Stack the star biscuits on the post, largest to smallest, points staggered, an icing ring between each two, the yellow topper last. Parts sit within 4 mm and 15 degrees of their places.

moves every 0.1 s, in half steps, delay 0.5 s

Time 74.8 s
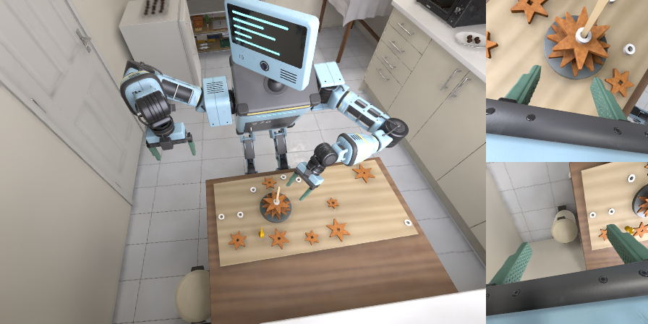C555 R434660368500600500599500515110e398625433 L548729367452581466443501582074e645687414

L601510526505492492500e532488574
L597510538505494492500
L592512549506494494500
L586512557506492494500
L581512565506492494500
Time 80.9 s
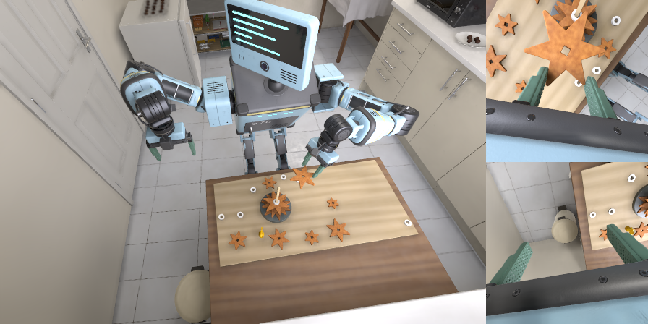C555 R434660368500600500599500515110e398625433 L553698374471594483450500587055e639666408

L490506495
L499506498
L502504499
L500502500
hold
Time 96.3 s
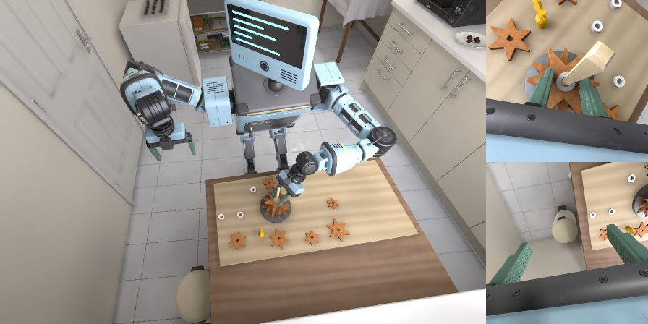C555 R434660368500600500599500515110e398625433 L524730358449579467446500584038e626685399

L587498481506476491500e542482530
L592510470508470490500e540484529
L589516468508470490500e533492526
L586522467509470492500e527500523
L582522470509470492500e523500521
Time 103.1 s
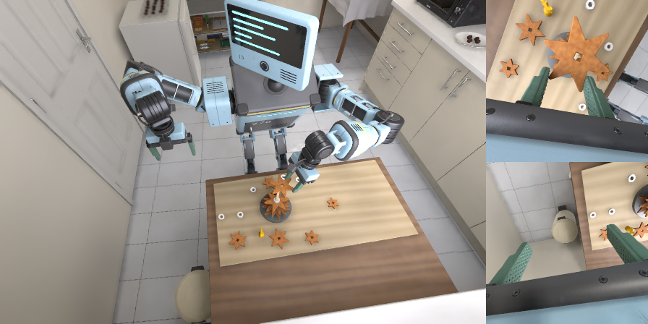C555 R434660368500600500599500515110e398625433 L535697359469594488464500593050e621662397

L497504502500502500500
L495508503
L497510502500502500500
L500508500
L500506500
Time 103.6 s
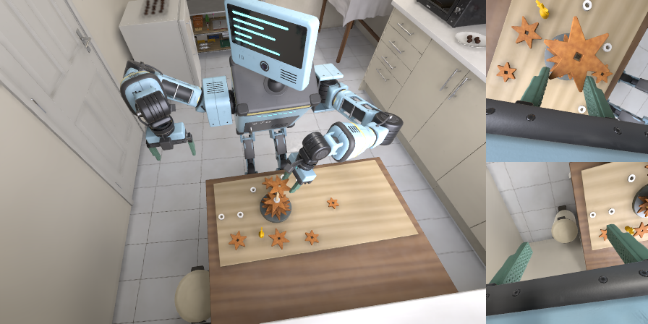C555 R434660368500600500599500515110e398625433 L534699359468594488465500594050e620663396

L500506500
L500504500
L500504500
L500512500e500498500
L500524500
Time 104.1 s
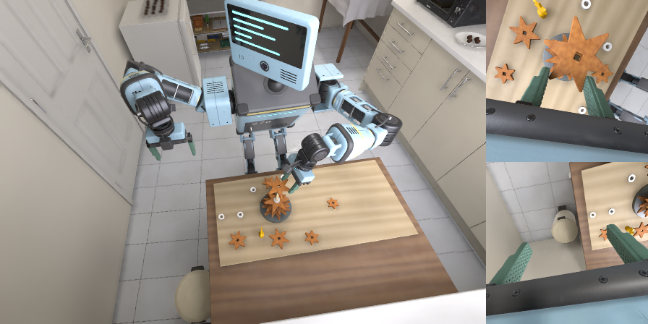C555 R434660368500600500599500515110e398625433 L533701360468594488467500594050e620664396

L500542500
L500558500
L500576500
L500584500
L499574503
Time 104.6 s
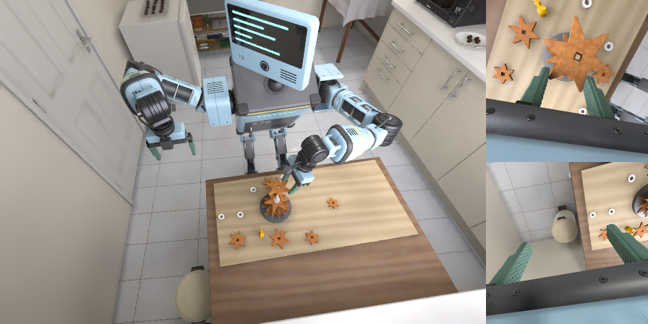C555 R434660368500600500599500515110e398625433 L533703360468594488466500594050e620665396

L499554503
L501532502
L501516502
hold
L498502501
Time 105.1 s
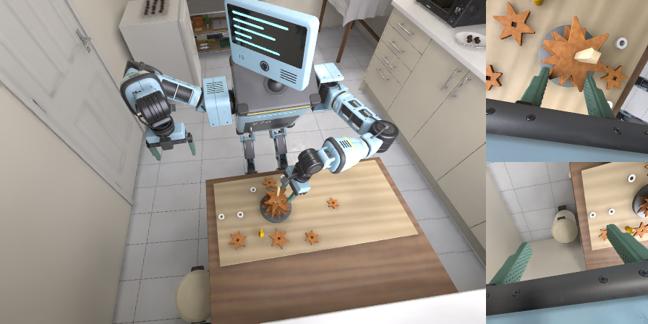C555 R434660368500600500599500515110e398625433 L533722359468594488466500594050e621674396

hold
hold
L500498500500500500513
hold
hold
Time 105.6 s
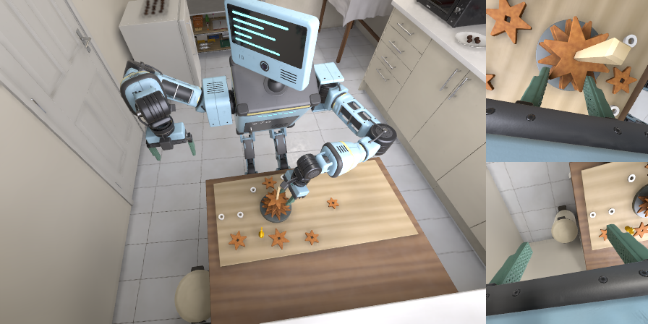C555 R434660368500600500599500515110e398625433 L534728359468594488466501594050e622678396

L500500500
hold
hold
L507492503
L516482507
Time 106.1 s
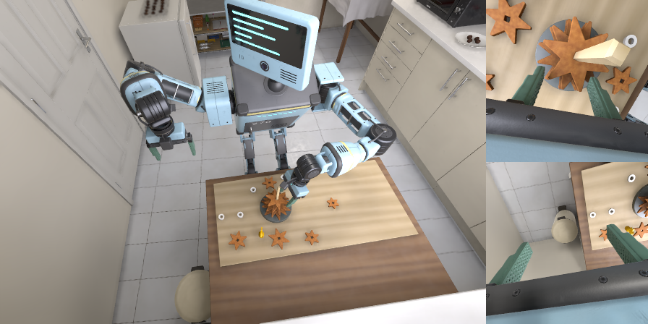C555 R434660368500600500599500515110e398625433 L533728359468594488466501594063e622678396

L527470514501504502500
L535464525500508504500
L526474552498516508500e552490531
L511492581497524514500
L499510588498528515500
L492522585498530515479
L490532577499530517500
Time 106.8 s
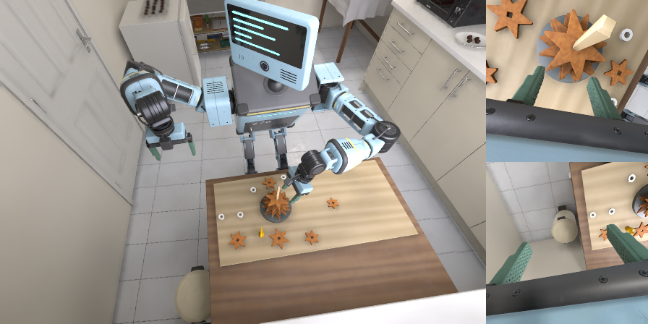C555 R434660368500600500599500515110e398625433 L538723362467594489468500595063e625677398

L491540572502530518500
L491550565502530518500
L491558557501528516500e518546524
L494558544501524513500e510540520
L498550527502518511500
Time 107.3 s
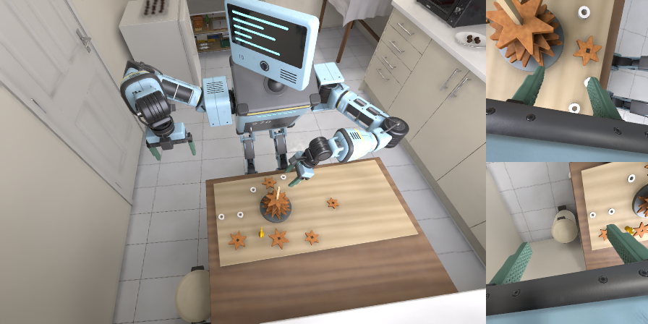C555 R434660368500600500599500515110e398625433 L539726385451587497495500600063e639683408

L500536514501512506500
L500520507502506503500
L499508503
hold
hold
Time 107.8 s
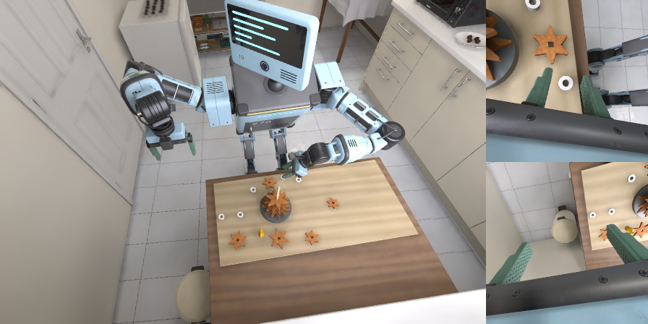C555 R434660368500600500599500515110e398625433 L537740399441580511519500598042e643695414

L501512497
L500522496
L498526497
L499524498
L500518500
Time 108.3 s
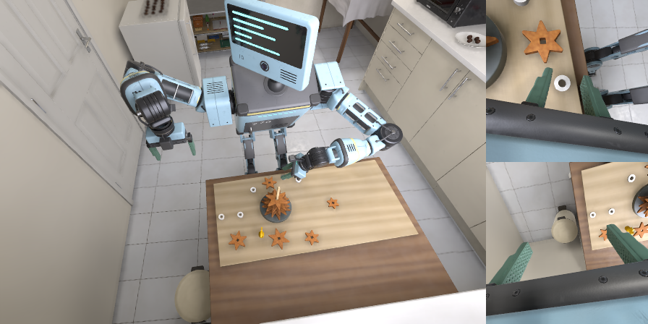C555 R434660368500600500599500515110e398625433 L537743400440579514522500598042e643697415

L500512500
hold
L500502500
L500502500500500500481
hold
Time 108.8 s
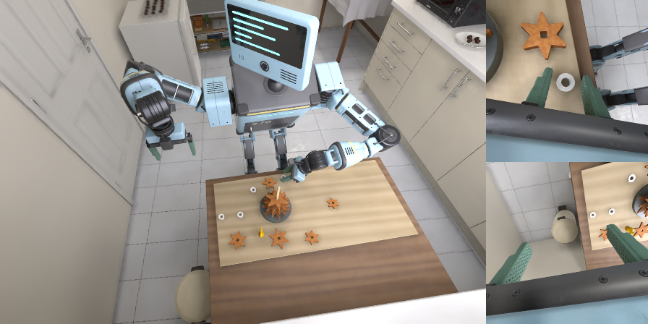C555 R434660368500600500599500515110e398625433 L537749399440579514522500598042e643700415

hold
hold
hold
hold
L500490500
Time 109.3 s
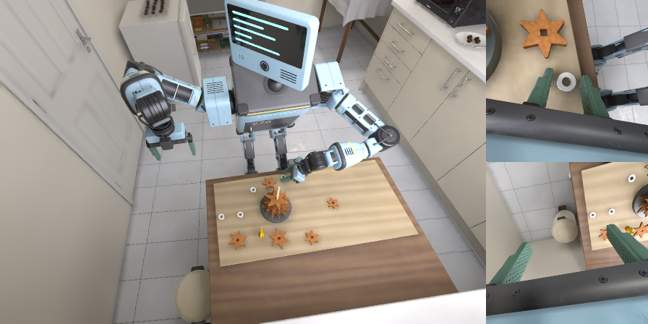C555 R434660368500600500599500515110e398625433 L537750399440579513521500598026e643701415

L500476500
L498456497
L496438490e498462485
L495420484
L492408476
L490406469
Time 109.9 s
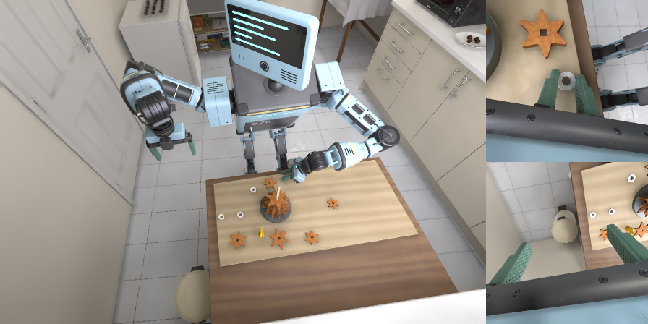C555 R434660368500600500599500515110e398625433 L537749399440579513522500598024e643700415

L487406461
L485410453
L483416447e470452471
L482422438
L480428430
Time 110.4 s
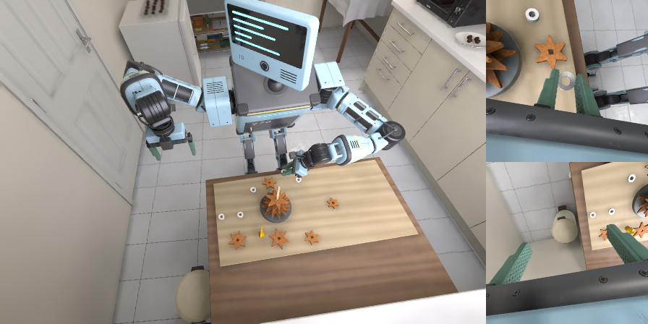C555 R434660368500600500599500515110e398625433 L536730396440579513521500598024e642691411

L475440423
L474452417
L477476425
L482496438
L488508458
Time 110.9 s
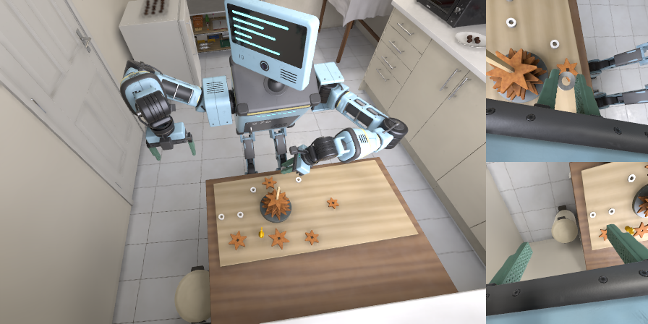C555 R434660368500600500599500515110e398625433 L532706382440579513522500598024e634678403

L494514475
L497512488
L498508497
L500506500
hold
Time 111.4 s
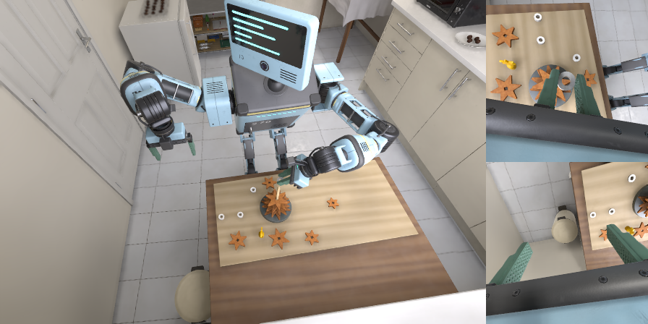C555 R434660368500600500599500515110e398625433 L525696361440579514522499598024e619674395

hold
hold
L498506504
L497510507
L498512504
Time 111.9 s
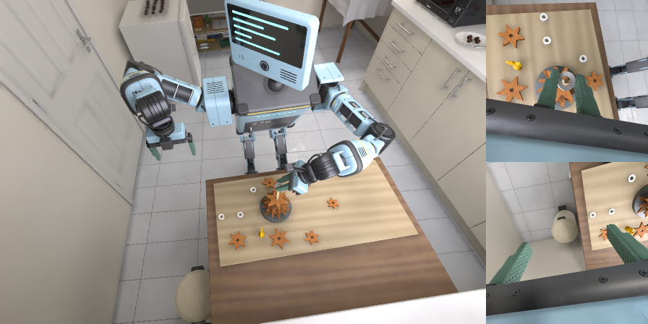C555 R434660368500600500599500515110e398625433 L525698359440579514522500598024e618675394

L500510500
L500508500
L500508500
L500512500
L500522500
L500538500
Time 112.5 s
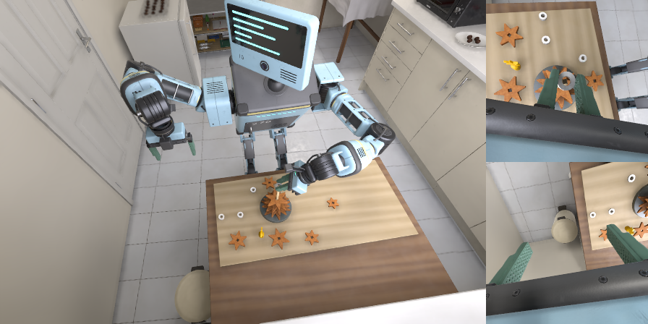C555 R434660368500600500599500515110e398625433 L524700359440579514522500598024e618676394

L500554500e508522505
L500570500
L501578502
L501570502
L501552502
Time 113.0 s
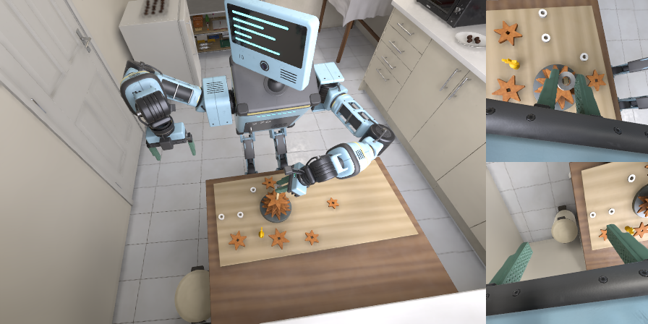C555 R434660368500600500599500515110e398625433 L524705359440579513522500598024e619679395

L500532500
L500514500499500498500
hold
hold
L500502500500500500513
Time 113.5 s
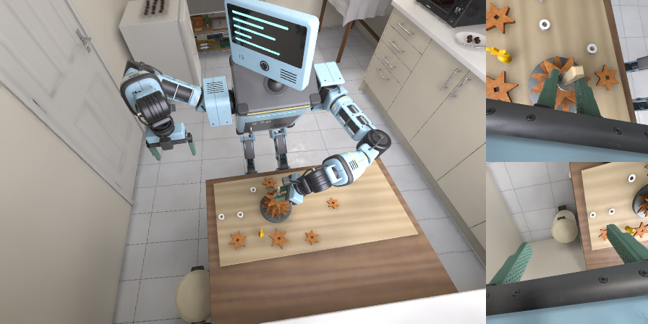C555 R434660368500600500599500515110e398625433 L524722359440579514522500598024e620686396

hold
hold
hold
hold
L500502500
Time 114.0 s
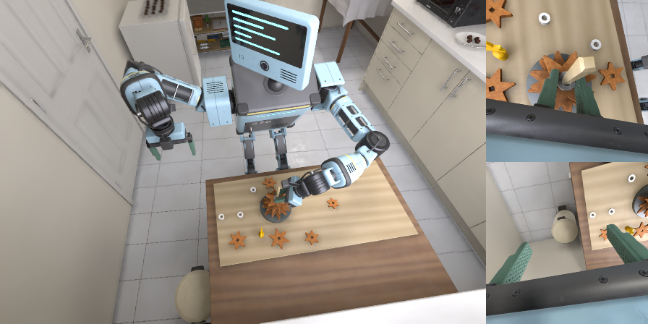C555 R434660368500600500599500515110e398625433 L524726359440579513522500598024e620689396

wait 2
L506494499
L517486497
L528470492
L539460487501498497528
L546456464499494491500
L544464442499492487500
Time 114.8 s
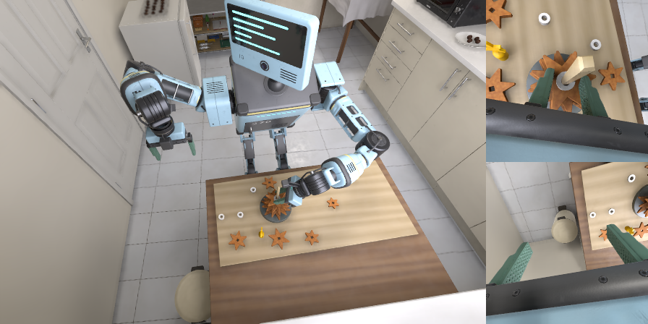C555 R434660368500600500599500515110e398625433 L524726359440579513522500598037e620689396

L523492424497490483500
L503526415496488482500
L491550418497488481500
L487564426497488481500
L488574439496488482500
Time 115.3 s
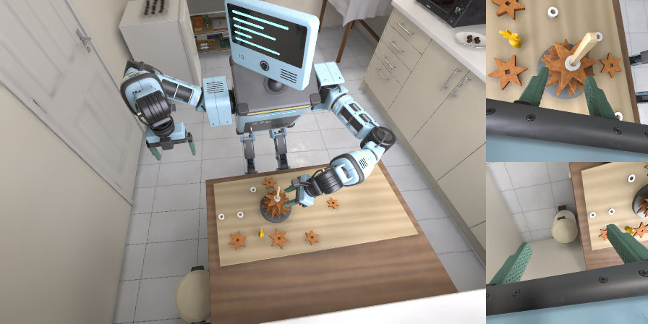C555 R434660368500600500599500515110e398625433 L534717353443582511519500598060e623684397

L491578451497488483500
L493572467499492487500
L496556479498494489500
L500538488
L500522496498498497500
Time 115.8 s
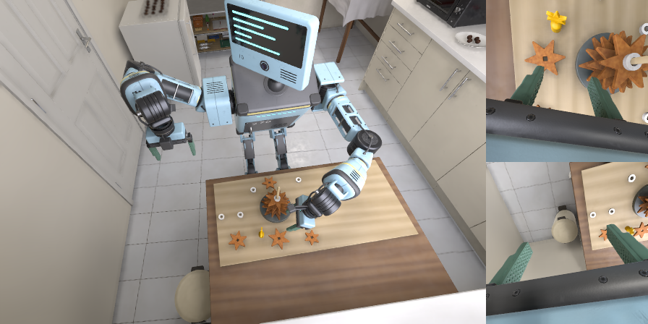C555 R434660368500600500599500515110e398625433 L534727332457590504508500600065e607681391

L502510499499498498500
hold
hold
hold
L500512500500498500500
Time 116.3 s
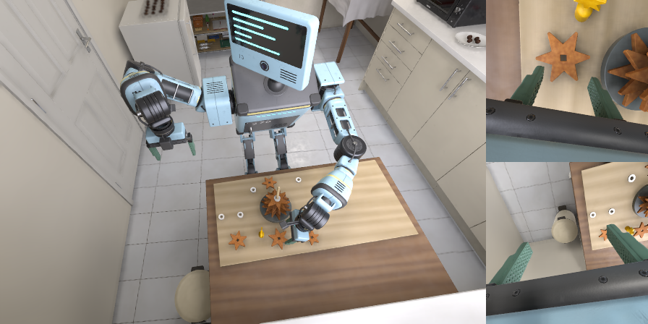C555 R434660368500600500599500515110e398625433 L533742325465594501502500600065e595686389

L502524499500496500500
L502530499500496500500
L500528500
L498520501500498500500
L500512500
L500506500
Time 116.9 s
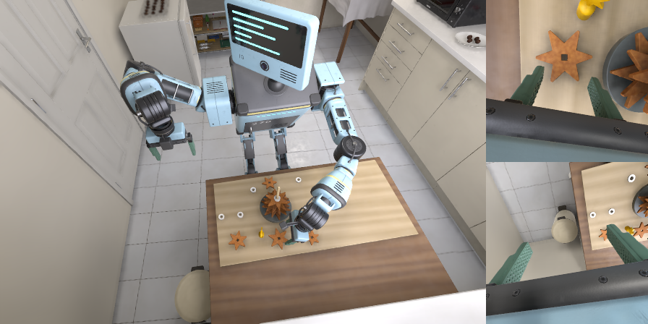C555 R434660368500600500599500515110e398625433 L534744325466594500500500600065e595688389

hold
hold
L500500500500500500475
hold
hold
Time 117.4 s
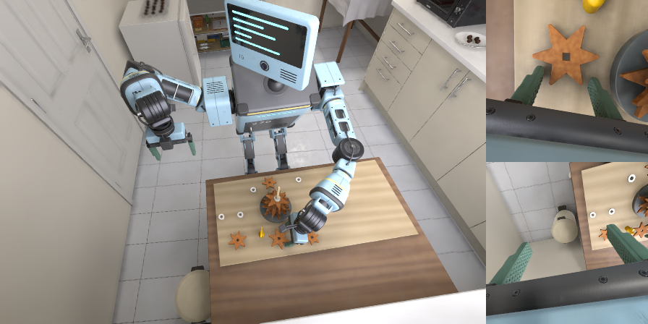C555 R434660368500600500599500515110e398625433 L534750325466594499498500600065e594690389

hold
hold
L500500500500500500493
L500500500500500500504
hold
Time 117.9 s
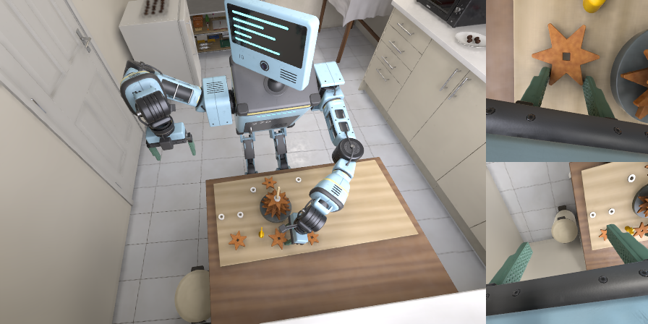C555 R434660368500600500599500515110e398625433 L534750325466594499498500600047e594690389

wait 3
L500490500
L500478500
L498462501500492500500
L499448503500482500500e526462500
L499438506500474500500
L497436507500468500500
L497436507500466500500
L499438510500466500500
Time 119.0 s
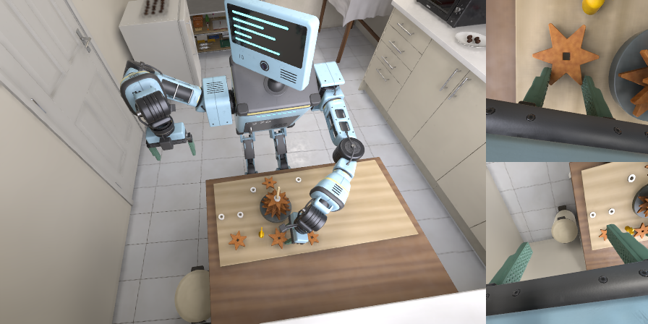C555 R434660368500600500599500515110e398625433 L534748325466594499498500600046e595689389

L497442514500466500500
L497444514500466500500
L496446517501468502500
L495448518501468502500
L494448520502466499500
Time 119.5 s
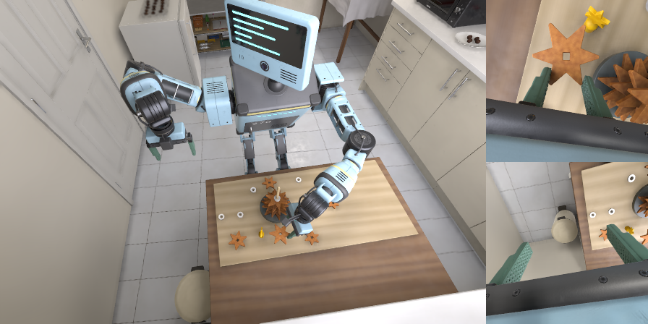C555 R434660368500600500599500515110e398625433 L533731327468594490473501596046e602678389

L494452525502466499500
L494454528500466500500
L495456529500466500500
L494456532500466500500
L492460536500466500500
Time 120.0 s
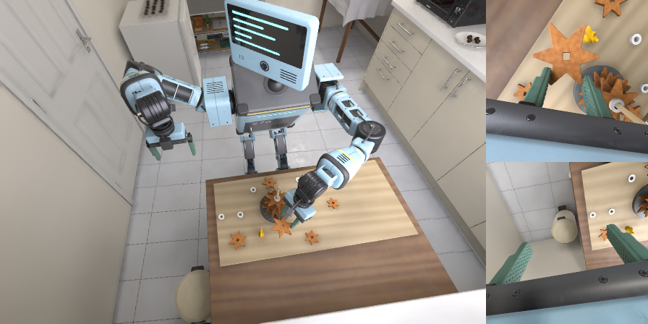C555 R434660368500600500599500515110e398625433 L532716331471594480444500583046e607667391

L491464541500468500500
L489470547502468499500
L489476550502466499500
L487484555500466500500
L485492559500466500500
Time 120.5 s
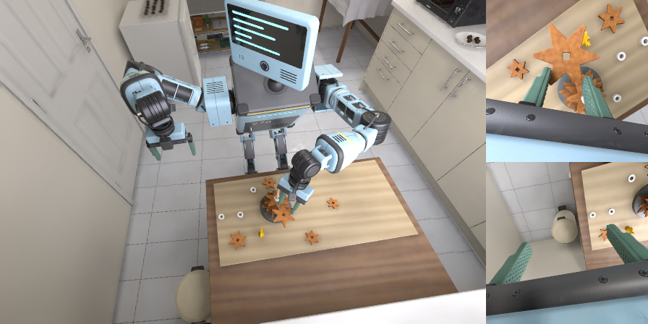C555 R434660368500600500599500515110e398625433 L530703339480594472420500560046e607657393

L486500561500466500500e482468509
L488510552502472499500
L492514543502478499500
L493512530500484500500
L496510519500490500500
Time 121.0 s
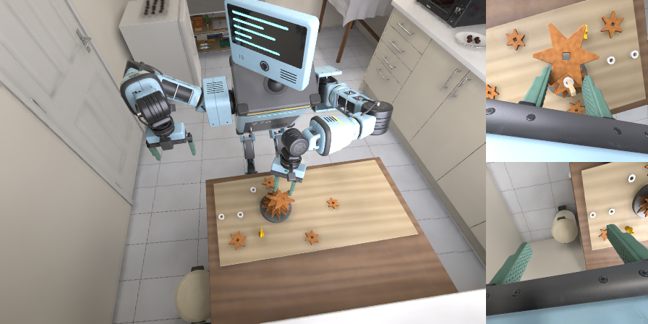C555 R434660368500600500599500515110e398625433 L527695352489594467405500532046e606647396

L498508508
L499506503
L500504500
hold
hold
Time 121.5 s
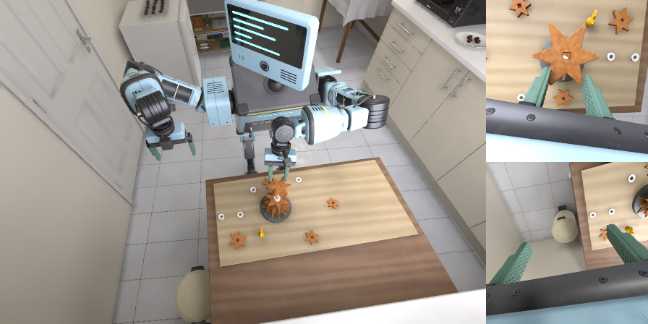C555 R434660368500600500599500515110e398625433 L524697365498594465400500508046e601642397

L498506501500498500500
L496512500500496500500
L496512500500496500500
L500508500
L500506500
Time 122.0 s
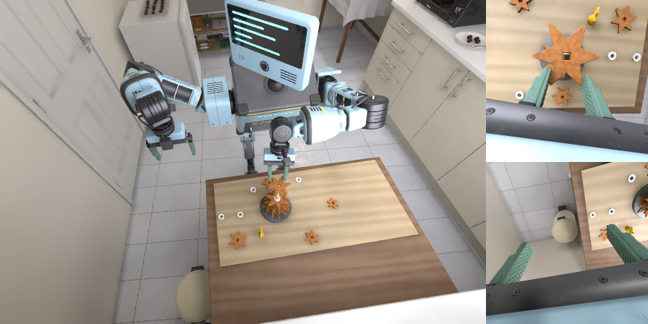C555 R434660368500600500599500515110e398625433 L524699366498594466400500506046e601642397

L500504500
L500504500
L500506500
L500512500
L500518500
